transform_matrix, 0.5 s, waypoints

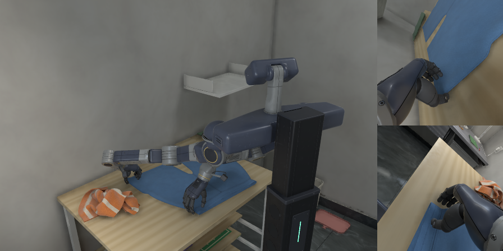R 188 259 821, 2 -3 -100, -25 97 -3, 45, tips 15 17 124, 21 77 125, 4 77 125, -12 77 122, -27 79 109. L 557 463 821, 29 0 -96, -24 97 -7, 45, tips 15 -17 124, 21 -77 125, 4 -77 125, -12 -78 122, -27 -79 109. Base. Camera -875 757 1735, 84 -37 -39, -41 -91 -3
right matrix: -0.969 -0.246 0.017 0.188 -0.247 0.969 -0.031 0.259 -0.009 -0.034 -0.999 0.821; gripper: 0.045; thumb: 0.015 0.017 0.124; index: 0.021 0.077 0.125; middle: 0.004 0.077 0.125; ring: -0.012 0.077 0.122; little: -0.027 0.079 0.109
left matrix: -0.928 -0.240 0.285 0.557 -0.251 0.968 0.000 0.463 -0.276 -0.072 -0.958 0.821; gripper: 0.045; thumb: 0.015 -0.017 0.124; index: 0.021 -0.077 0.125; middle: 0.004 -0.077 0.125; ring: -0.012 -0.078 0.122; little: -0.027 -0.079 0.109
base: 0.000 0.000 0.000

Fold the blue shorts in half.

right matrix: -0.969 -0.246 0.018 0.188 -0.246 0.969 -0.029 0.259 -0.010 -0.032 -0.999 0.817; index: 0.021 0.078 0.126; little: -0.027 0.080 0.109
left matrix: -0.928 -0.240 0.285 0.557 -0.251 0.968 0.000 0.463 -0.276 -0.072 -0.958 0.817; index: 0.021 -0.078 0.126; middle: 0.004 -0.076 0.125; little: -0.027 -0.080 0.109
